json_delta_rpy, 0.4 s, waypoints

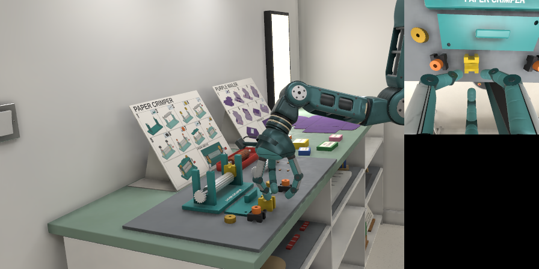R 443 63 918, 0 0 -100, -83 -56 0, 41, tips 0 -28 152, 25 14 152, -25 14 152. Base. Camera 560 1089 1277, 6 -98 -19, -100 -4 -7

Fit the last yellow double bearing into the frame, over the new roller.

{"arm": {"position": {"x": 0.5, "y": -0.7, "z": -16.7}, "rotation": {"roll": 0.0, "pitch": 0.0, "yaw": 0.4}, "thumb": {"thumb_x": 0.0, "thumb_y": 0.1, "thumb_z": 0.0}, "index": {"index_x": 0.0, "index_y": -0.1, "index_z": -0.1}, "middle": {"middle_x": 0.1, "middle_y": -0.4, "middle_z": -0.6}}}
